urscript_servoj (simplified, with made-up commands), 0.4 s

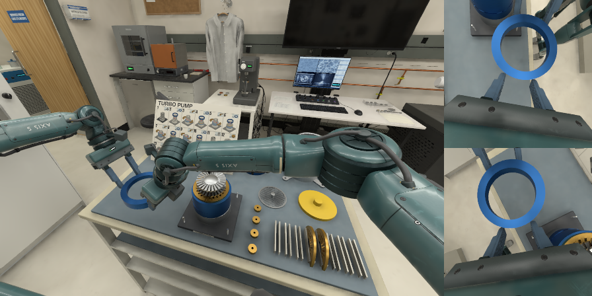R joints 93 -14 -100 77 -96 56 25, 392 251 156, 15 42 -90, 94 -34 0, 52. L joints 104 69 -113 82 -58 84 -101, 440 387 161, -14 -41 -90, -95 33 -1, 52. Torso joints 462. Base. Head 11 34. Camera 116 18 548, 81 16 -57, 20 -98 0
right: servoj([1.6245, -0.2516, -1.7372, 1.3458, -1.6707, 0.9800, 0.4320])
right: rq_move(134)
left: servoj([1.8065, 1.2104, -1.9794, 1.4391, -1.0120, 1.4655, -1.7657])
left: rq_move(135)
set_torso([0.462])
set_base([0.000, 0.000, 0.0000])
set_head([0.2002, 0.6012])

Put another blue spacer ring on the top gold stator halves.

right: servoj([1.6995, -0.0597, -1.6624, 1.5118, -1.6172, 1.0169, 0.3834])
right: rq_move(138)
left: servoj([1.8723, 1.1043, -1.9419, 1.5022, -0.9459, 1.4767, -1.5919])
left: rq_move(139)
